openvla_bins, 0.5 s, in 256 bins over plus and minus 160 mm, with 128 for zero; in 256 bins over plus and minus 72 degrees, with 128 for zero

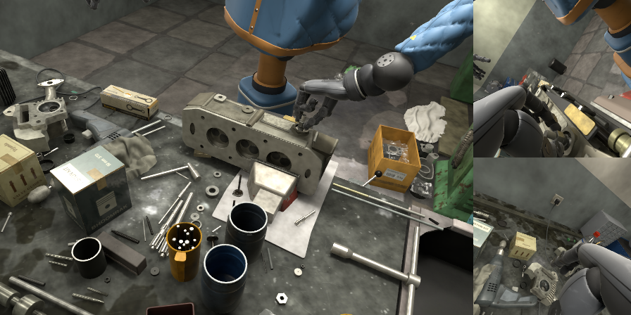R -261 -354 763, -9 73 68, -87 28 -41, 96, tips 17 -13 122, 29 106 123, 6 107 125, -18 107 121. L 156 -87 802, -38 74 55, 72 61 -32, 3, tips 16 -33 123, 25 -60 125, 6 -45 63, -14 -43 57. Camera 647, 9 -73 -68

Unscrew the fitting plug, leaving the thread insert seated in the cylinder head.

128 128 128 128 128 128 255 128 128 128 128 128 128 128 128 128 128 128 128 129 128 128 132 98 100 0 129 127 128 128 128 128 128 128 128 128 128 128
